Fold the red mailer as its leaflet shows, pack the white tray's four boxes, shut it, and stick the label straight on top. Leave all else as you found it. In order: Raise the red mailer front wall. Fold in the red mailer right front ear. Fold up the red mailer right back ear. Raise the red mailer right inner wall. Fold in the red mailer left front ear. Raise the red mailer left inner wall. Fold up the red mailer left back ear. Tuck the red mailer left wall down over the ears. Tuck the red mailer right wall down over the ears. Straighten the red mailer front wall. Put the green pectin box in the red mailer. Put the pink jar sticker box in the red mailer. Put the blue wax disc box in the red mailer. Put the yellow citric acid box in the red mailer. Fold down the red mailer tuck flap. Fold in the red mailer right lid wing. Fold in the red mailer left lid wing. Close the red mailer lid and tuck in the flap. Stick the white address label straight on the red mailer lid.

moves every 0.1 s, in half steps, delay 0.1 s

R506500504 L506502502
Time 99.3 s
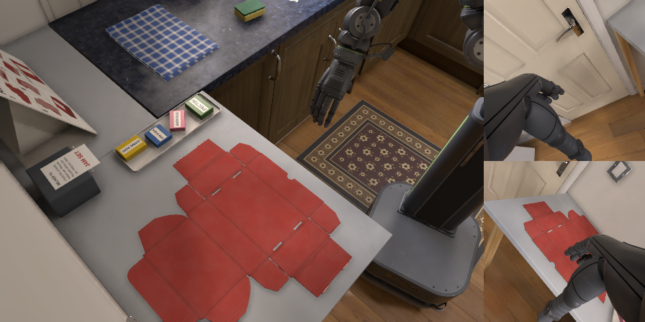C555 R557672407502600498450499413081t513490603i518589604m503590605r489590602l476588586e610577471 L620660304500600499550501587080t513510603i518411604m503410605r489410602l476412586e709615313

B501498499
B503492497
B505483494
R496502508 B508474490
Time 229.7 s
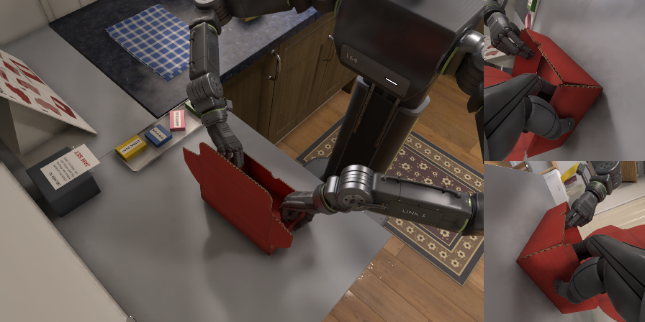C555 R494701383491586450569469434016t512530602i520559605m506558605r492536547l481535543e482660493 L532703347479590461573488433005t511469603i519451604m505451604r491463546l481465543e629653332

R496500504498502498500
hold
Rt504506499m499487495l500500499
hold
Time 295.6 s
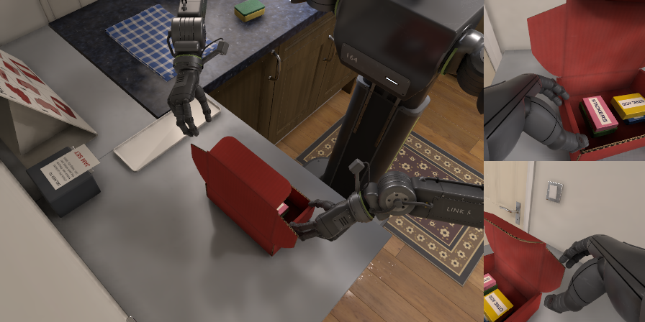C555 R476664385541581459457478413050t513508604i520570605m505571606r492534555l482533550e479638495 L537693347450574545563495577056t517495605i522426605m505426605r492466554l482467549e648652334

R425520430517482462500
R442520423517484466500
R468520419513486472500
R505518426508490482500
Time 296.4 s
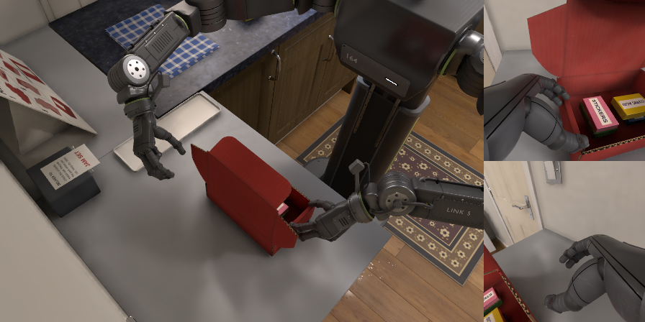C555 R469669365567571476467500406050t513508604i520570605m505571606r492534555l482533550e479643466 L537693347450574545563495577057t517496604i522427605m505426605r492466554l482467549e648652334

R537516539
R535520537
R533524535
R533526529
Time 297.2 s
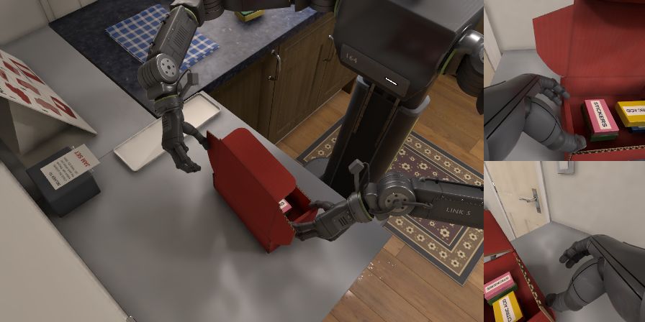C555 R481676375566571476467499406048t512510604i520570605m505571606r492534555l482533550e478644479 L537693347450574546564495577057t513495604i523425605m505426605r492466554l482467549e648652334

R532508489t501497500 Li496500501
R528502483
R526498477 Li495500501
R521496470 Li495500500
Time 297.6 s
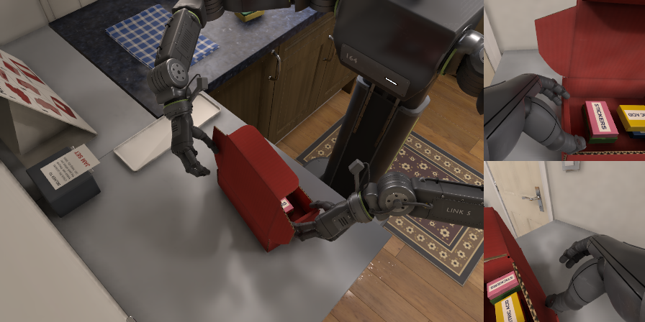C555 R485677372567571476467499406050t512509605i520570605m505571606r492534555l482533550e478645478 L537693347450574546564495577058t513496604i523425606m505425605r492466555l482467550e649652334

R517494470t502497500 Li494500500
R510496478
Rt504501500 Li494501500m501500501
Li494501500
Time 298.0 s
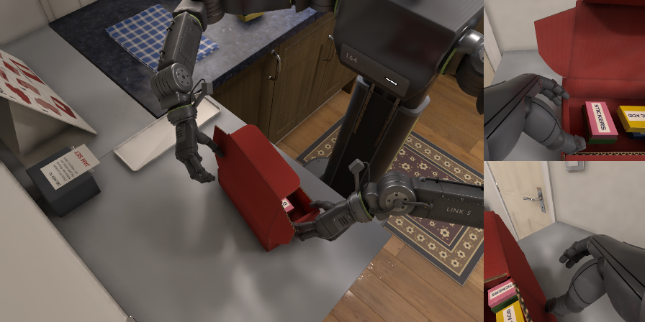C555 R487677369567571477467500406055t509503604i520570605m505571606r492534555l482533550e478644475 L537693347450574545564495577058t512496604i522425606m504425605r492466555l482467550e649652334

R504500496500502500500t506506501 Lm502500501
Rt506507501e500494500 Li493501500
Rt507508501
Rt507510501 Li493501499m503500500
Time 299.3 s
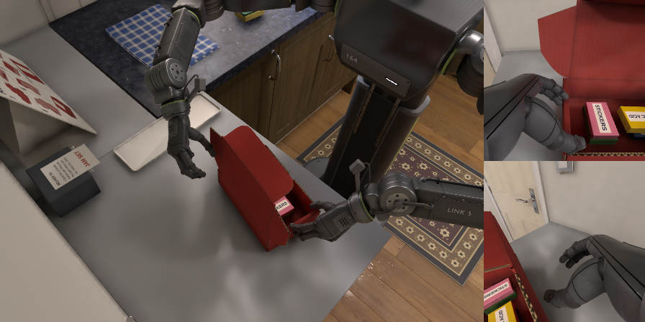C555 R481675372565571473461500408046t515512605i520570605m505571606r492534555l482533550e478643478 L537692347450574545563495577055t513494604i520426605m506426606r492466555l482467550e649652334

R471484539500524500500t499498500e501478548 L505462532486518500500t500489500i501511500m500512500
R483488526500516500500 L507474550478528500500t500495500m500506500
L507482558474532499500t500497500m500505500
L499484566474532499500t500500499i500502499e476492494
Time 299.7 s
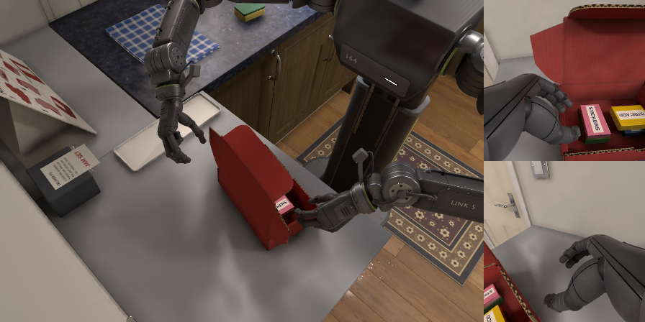C555 R475672378560571462447500415050t513508605i520570605m505571606r492534555l482533550e478639488 L538687352456578544571501570026t513480605i520443606m506441606r492466555l482467550e648649333

R500500500500500500500 L490486578472532499500t501489497i499506498m499507498r500500499e460496491
L476492592474526497500t500498500i499500500m500501500r500501501e432504489
R502498502 L460498603476516496500t501493499i499503500m500504499r499500500e402516488
L446502609478508494500t500503502i500497501m500497501r500500501e370522493
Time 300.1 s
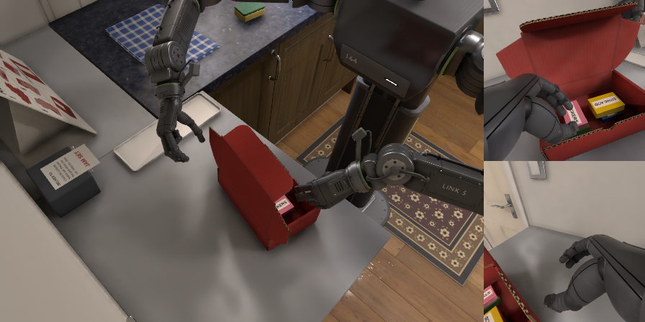C555 R475672378560571462447500415050t513508605i520570605m505571606r492534555l482533550e478639488 L537685363463584539581509558016t513475603i519446605m505446605r492466555l482467550e643649332

L438504609480502494500t500503501
L442510603482500494500
L448518591484498494500m500499500
L465532565
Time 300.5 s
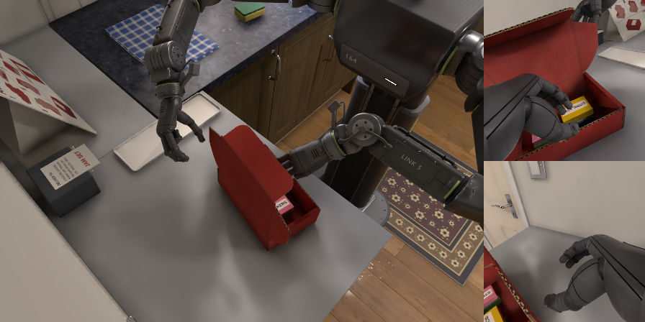C555 R474672378560571462447500415050t513508605i520570605m505571606r492534555l482533550e478639488 L527686381467590530583513554021t513477605i519444605m505444605r492466556l482467550e620653332

L481546538494498498500e452530519
L496552516e486530512
L502550504e500526508
L504536500
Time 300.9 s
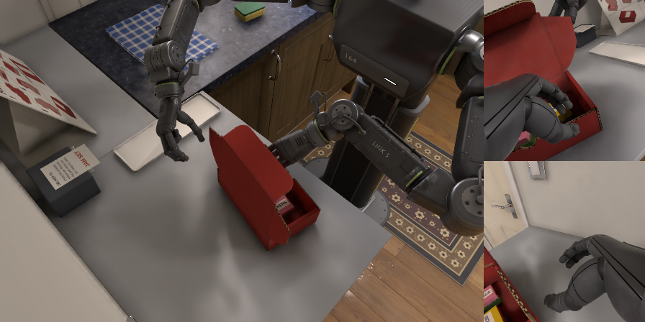C555 R474672378560571462447500415050t513508605i520570605m505571606r492534555l482533550e478639488 L523694389469592525583513554022t513478604i519444605m505443605r492466556l482467550e609659336

hold
hold
Lt500499500i500502500m500501500
Lt500495500i500505500m500505500
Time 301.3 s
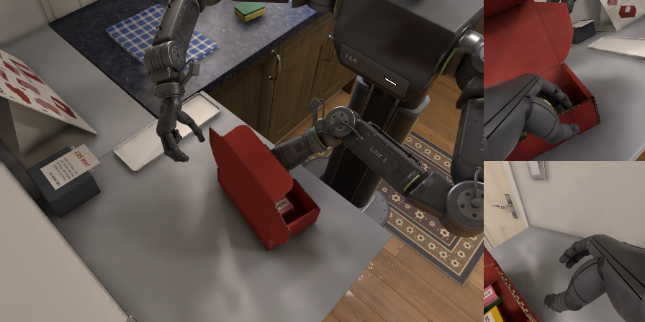C555 R474672378560571462447500415050t513508605i520570605m505571606r492534555l482533550e478639488 L523698389469592525583514554022t513478604i519444605m505443605r492466556l482467550e609660336

Li500506500
Lt500495500i500506500m500505500
Lt500495500i500506500m500505500
Li500506500m500505500
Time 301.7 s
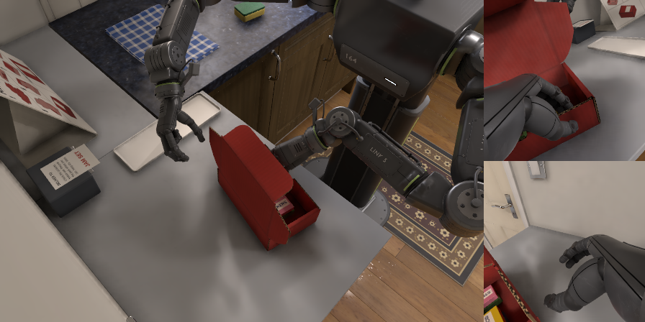C555 R474672378560571462447500415050t513508605i520570605m505571606r492534555l482533550e478639488 L523698389469592525583514554010t513472605i520450606m505449605r492466556l482467550e609660336

Lt500495500i500506500m500505500
L502500500t500495500i500505500m500505500
Lt500499499
Lt501485494i498509496m500506496r500500499
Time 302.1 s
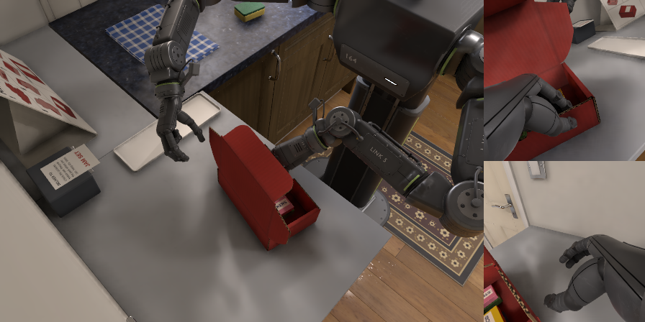C555 R475672378560571462447500415050t513508605i520570605m505571606r492534555l482533550e478639488 L523698389469592525583514554001t513469605i520456606m505455606r492466556l482467550e609660336

Lt504469483i496516491m499513491r499500497l501500498
Lt506459472i494522487m498517487
Lr500500498
Lm498517488r500500498l500500498
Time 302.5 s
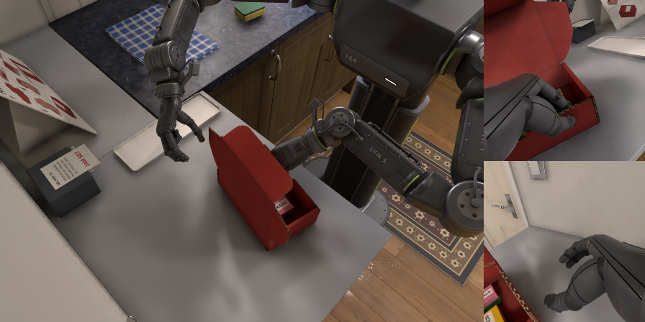C555 R474672378560571462447500415050t513508605i520570605m505571606r492534555l482533550e478639488 L523698389469592525583514554000t513466604i519457605m505457604r491466553l482467548e609661336

Li494523487m498517488r500500498
Lr500500498l500500498
hold
R506498500 Lr500500498l501499498
hold
R506498500
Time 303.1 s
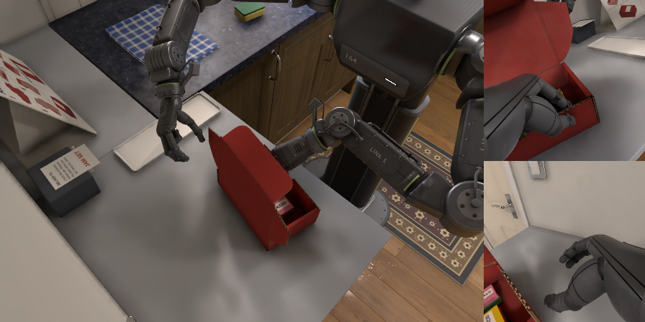C555 R475672378560571462447500415050t513508605i520570605m505571606r492534555l482533550e478639488 L523698389469592525583514554000t513466603i520457606m505457604r492466549l482466544e609661336

Lr500499498l500499499
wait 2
R510500504 L502502502
R516500508500498500500 L502506502
R524502512 L502508502
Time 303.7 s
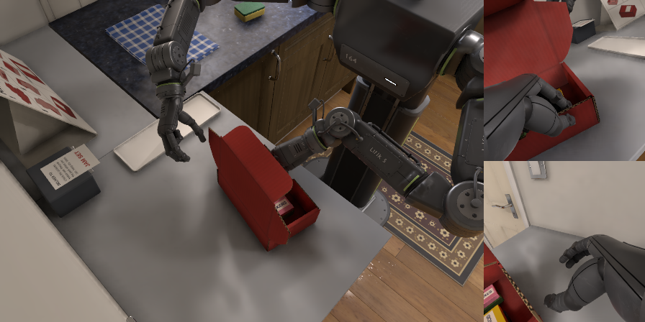C555 R476673379560571462447500415050t513508605i520570605m505571606r492534555l482533550e478639488 L523698389469592525583514554000t513466603i520457606m505457604r492465548l482465543e609661337

R526504515
R528508519
R530512521
R534516523
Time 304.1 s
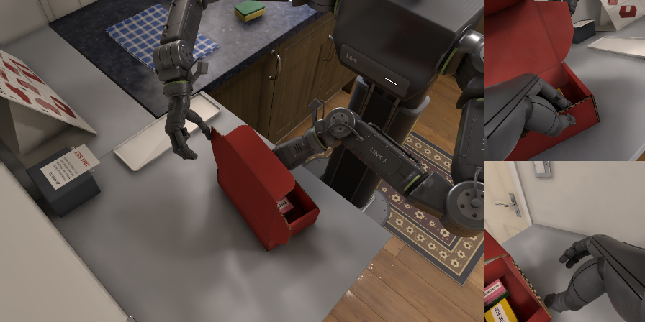C555 R480674381560571463447500415049t513509605i520570605m505571606r492534555l482533550e478639492 L523698389469592525583514554000t513466603i520457606m505457604r492465548l482465543e609661337

R536520523
R536522519
R536522515t499496500
R534520509
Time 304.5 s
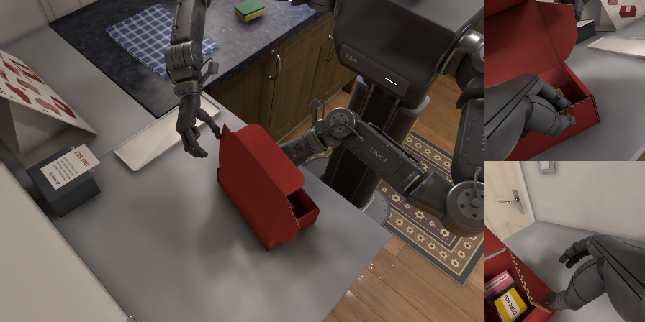C555 R485677384560571463447500415047t513511604i520570605m505571606r492534555l482533550e479639495 L523698389469592525583514554000t513466603i520457606m505457604r492465548l482465543e609661337

R534516505t499495500 Lt506463474i493524486m498517489r500499499l500500499
R526510501t499494500
Rt500494500
hold
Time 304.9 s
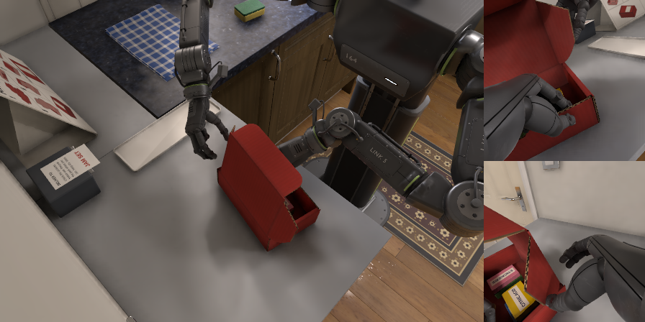C555 R490680385560571463447500415050t511508604i520570605m505571606r492534555l482533550e479640496 L523698389469592525583514554000t514466603i520457606m505457604r492464547l482465542e609661337

hold
Rt502498500
hold
R502496498
R500494496t502498500
R502492490
R506490486t503499501
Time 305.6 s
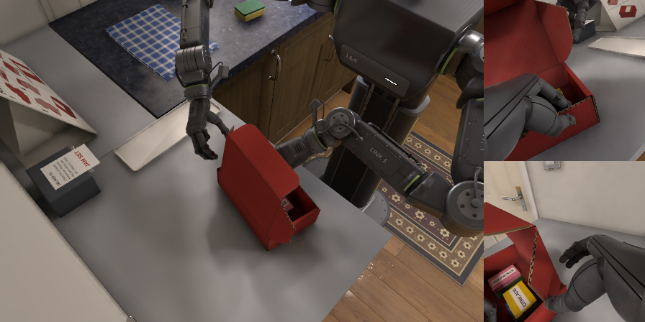C555 R489679385560571463448500415051t511507604i520570605m505571606r492534555l482533550e479640495 L523698389469592525583514554000t514466603i520457606m505457604r492464547l482465542e609661337

R512490482e496490484
R518490482e496488482
R520490478t504502500e494484476
R519490474e497490474
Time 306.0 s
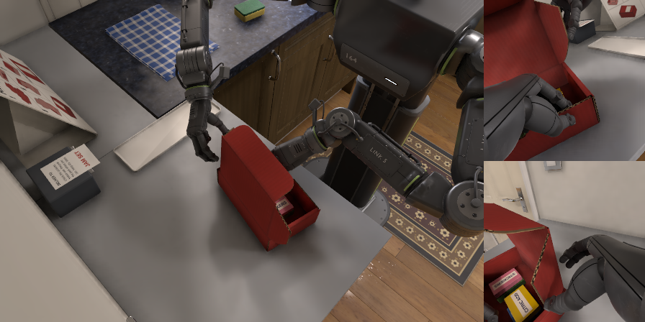C555 R491678382560571463448500415053t511505605i520570605m505571606r492534555l482533550e478639493 L523698389469592525583514554000t514466603i520457606m505457604r492464547l482465542e609661337

R515492472t504503500 Lt505463474i493524485m498516490
R511492474t504503500
R510494476t502504500i500496500m500496500
R512494480t501504500
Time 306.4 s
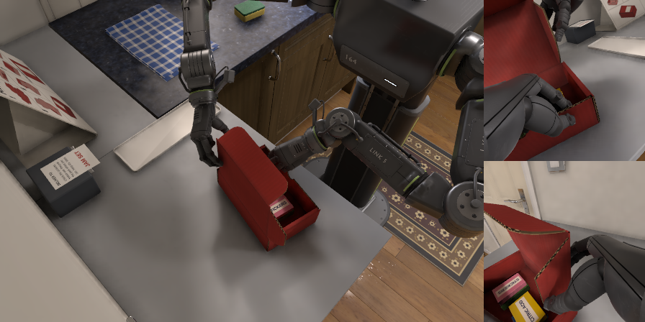C555 R493677377560571463448500415052t512506605i520570605m505571606r492534555l482533550e478637488 L523698389469592525583514554000t513466603i520457606m505457604r492464547l482465542e609661336

R514496482t500504500i500501500m500494500
R512498482t501507500i500497500m500496499
R510498482t502508500i500496500r500500499l501500499
R506500482t503508500i500494500m500498499
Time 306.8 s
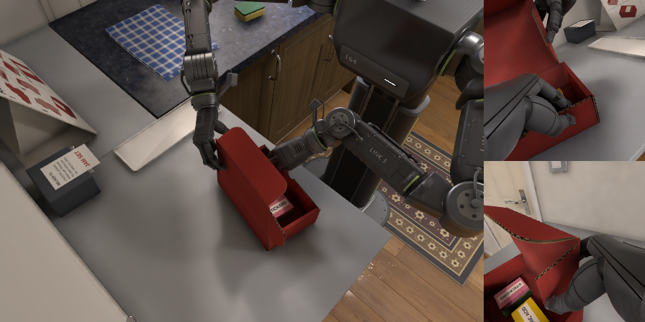C555 R495676375560571463448500415047t511507605i520569606m505565605r492534555l482533550e477637485 L523698389469592525583514554000t513466603i520457606m506457604r492464547l482465542e609661336

R504498484t503508500m500498500r500500498
R504500486t502508499i500495499m500497499l500500499
R502498488t501509499i500495499m500496500
R500498492t501510499i500494500m500496500
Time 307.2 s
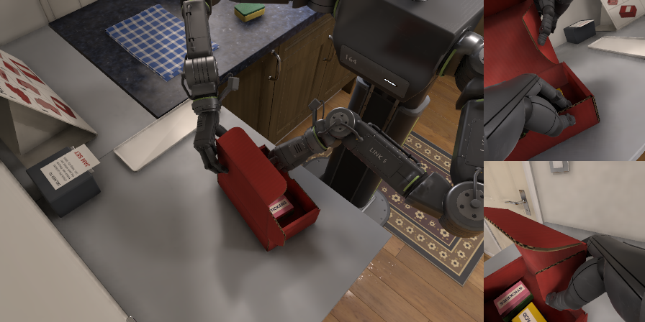C555 R495676372560571463447500415037t513512605i519563605m505562604r492534553l482533548e477637482 L523698389469592525583514554000t513466603i520457605m506457604r492464547l482465542e609661336

R500498492t500511499i500494500m500496500r500500499
R500500492t500512498i500493499m500495499l500500499
R500500492t500512498i500492499m500494499
R500500494t500512498i500492499m500494499
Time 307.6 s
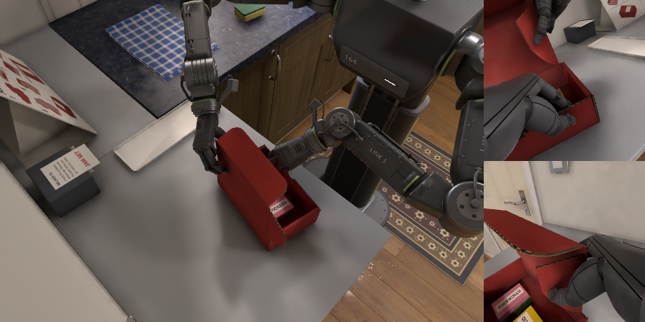C555 R495676370560570463447500415025t513520604i519558605m505556604r492534552l482533547e477637481 L523698389468592525583514554000t513466603i520457606m506457604r492464547l482465542e609661336

R500498496t500512497i500492498m500494499
R500498496t500512497i500492498m500495499r499501499l500501499
R500498498t500512497i499491498m500495499r499501498
Rt500511497i499491498m499495499r500500498l500501498
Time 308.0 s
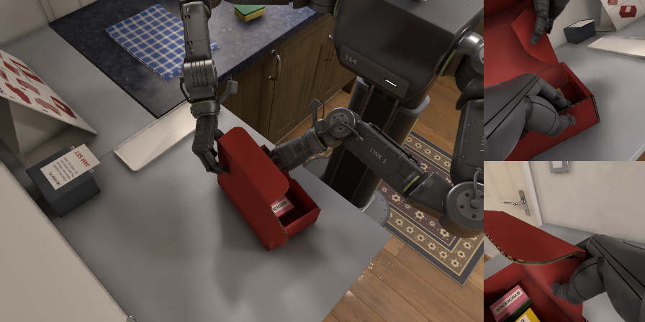C555 R495676369560571463447500415011t513527603i519553604m505549603r492534552l482533547e477637480 L523698389468592525583514554000t514466603i520457606m506457604r492464547l482465542e609661336

Rt500510497i499491498m499495499r500500498
Rt501513496i499490497m500494499r500501498l500501498
Rt501515495i499489497m500494498
Rt501517493i498488496m500493497r500501499
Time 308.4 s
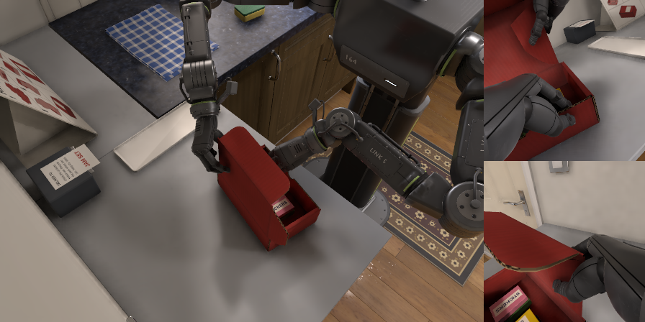C555 R494676369560571463447500415005t513530603i520549605m505545603r492535549l482535544e477637480 L523698389468592525583514554000t514466603i520457606m506457604r492464547l482465542e609661336

Rt501519492i498489496m499492496r500501499l500500499
Rt500515495i499491497m500493497
Rt500510497i500494498m500496498r500500499
R504498502t500504499i500498499m500499499r500499500
R506498502500498500500t500500499i499500500m500501500l500500501
R508500504t500499500i499501500m500502500r500500501
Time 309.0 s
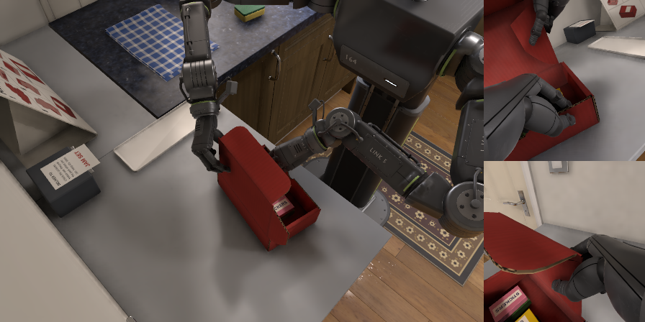C555 R494676369560571463447500415006t513529604i520549605m505545603r492536548l481535543e477637480 L523698389468592525583514554000t514466603i520457606m506457604r492464547l482465542e609661336

R506500506t500499500i499502500m500502500 Lt505463475i493525485m498515491
R506500506t500499500i500502500m500503500
R504498508t500496500i500506500m500508501r500500501
R502498510t500488500i500512500m500516501r500499503l501499502
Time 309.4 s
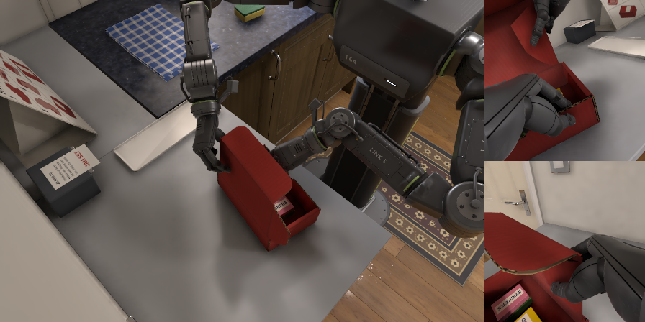C555 R495676370561571463448500415014t513525604i519553605m505549603r492536549l481535544e477637481 L523698389468592525583514554000t514466603i520457606m505457604r492464547l482465542e609661336

R502498512t499481499i500519499m500520501r500499504l500499503
R500500514t500476499i500522499m500519501r500500503l501499504
R498500518t500479498i500512500r500500502
R492500524t500491499i501503500r500500502l501499502
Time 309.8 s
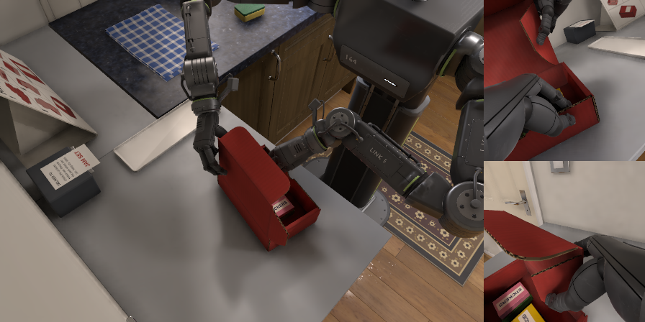C555 R495676372560571463448500415052t512506604i519572605m505569605r492535552l482534547e477637483 L523698389468592525583514554000t514466603i520457606m505457604r492464547l482465542e609661336

R487498528t500503501l500500501
R484498524t500507501i500498500l500500501
R484498520t500507501r500499501l500500501
R477498528 L502502500
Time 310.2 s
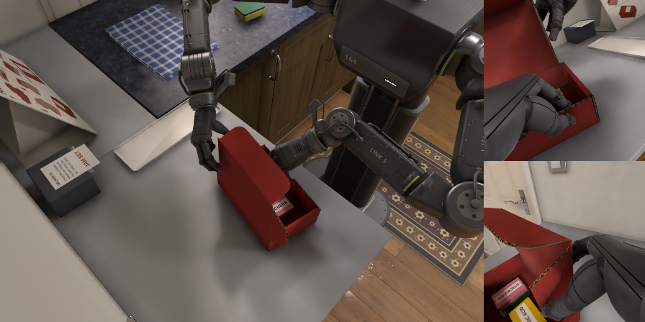C555 R493676376560571463448500415061t513501604i520575605m505574605r492535554l482533549e478638488 L523698389468592525583514554000t514466603i520457606m505457604r492464547l482465542e609661336

R471498543 L502500500i492526484
R469498559e509504556 L494500500500496500500
R473498569500500502500t500503500i500496500m500497500e511498560 L486500498500490500500
R489502572502500510500t500509500i500491500m500492500 L478500496500486500500
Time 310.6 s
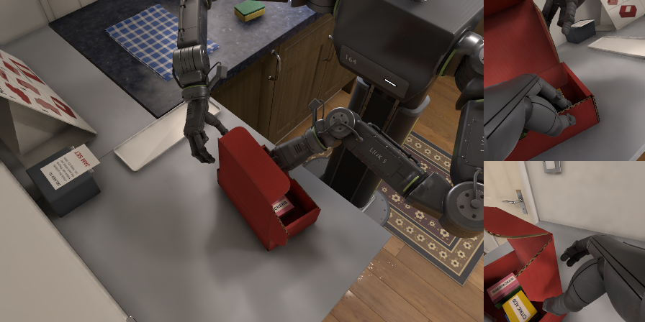C555 R488676384560571463448500415058t513504604i520574605m505574605r492534555l482533550e479638496 L522698389468592525582514555000t513466603i520457606m505457604r492464547l482465542e608661337

R503504572504502520500t500512500i500487500m500488500 L476500494500482500500
R515506570505502526500t500512500i500488500m500488500 L474500491500480500500
R519506566505504528500t500510500i500493500m500490500 L472500491500480500500
R517506554506502522500t500503500i500495500m500495500 L474500493500482500500e466496513
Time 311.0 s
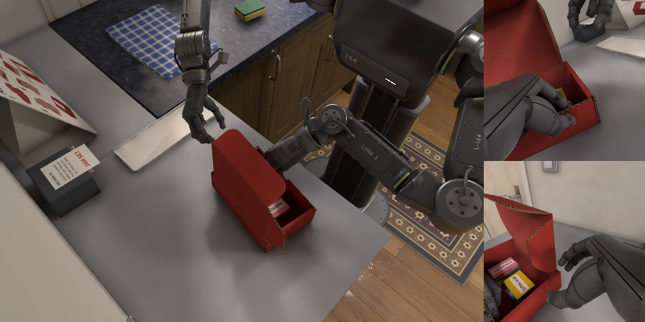C555 R487677396552577463447496415031t513517604i520560605m505561605r492534555l482533550e482637508 L517698388466592521576513563000t513466603i520457605m505457604r492464547l482465542e603663339

R513504538504502516500t500503500m500497500 L478500496498484500500e468490509
R508502520504500508500t500503499m500498499 L486500496e478488506
Rt501518495i499492498m500491497r500500499l500500499 Le490494502
Rt500502500i500499500m500499500r500500501l500499500 L500500498500498502500
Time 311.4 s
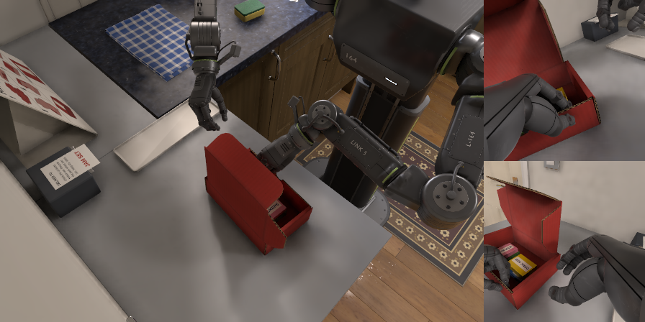C555 R488678402544583465446493416022t513522604i520557605m505556605r492534555l482533550e484636512 L514698387465592518571514569000t513466603i520457605m505457604r492464547l482465542e599661341

Rt501512496i499493498m500494498r500500499l500500499
Rt500492502i501504501m500504501r500500501l500500501
Rm500504501 L502500500
Lt502479491i496513494m499508496
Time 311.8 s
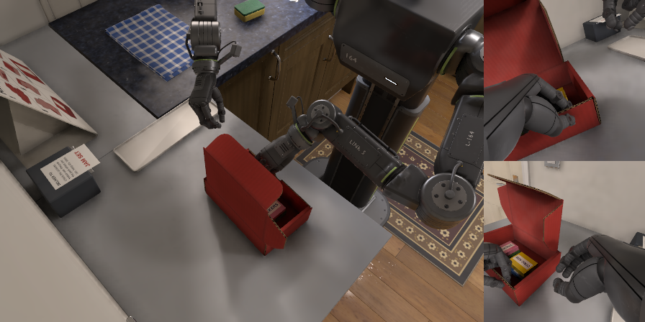C555 R489678402544583465446493416009t513531602i519552604m505552604r492534555l482533550e484636512 L513698387464592518570514570000t513466603i520457605m505457604r492464547l482465542e599661341

Lt501500500i500501500m500501500
Lt500501500i500499500m500499500
Lt500501500i500499500m500498500
Lt500501499i500498499m500498499
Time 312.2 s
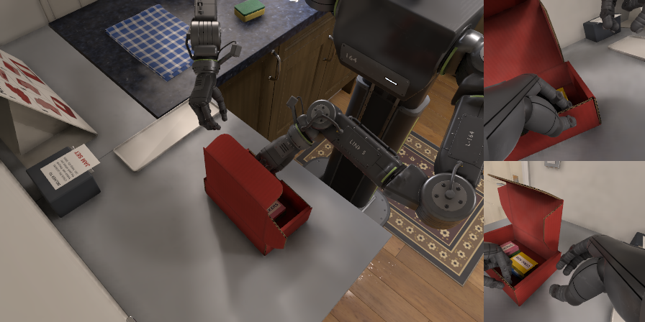C555 R489678402544583465447493416022t513522604i520557605m505557605r492534556l482533550e484636512 L513698386464592518570514570001t513469604i520456606m506455605r492464547l482465542e599661341

Lt500502499i500497499m500497499
Lt500508500i501489499m500492500r500500502l500501501
Lt500509501i500489500m500491501r500501503l500501504
Lt499506501i499493500r500502506
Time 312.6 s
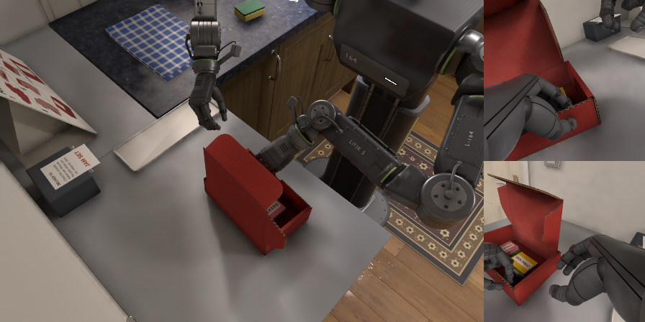C555 R488678402544583465447493416022t513522604i520557605m505557605r492534556l482533550e484636512 L513698387464592518570514570007t513472603i521452605m506451604r492464547l482465543e599661341

Lt499502500l500501505
Lr500500502
Lr500500502l501501502
Ll500500501
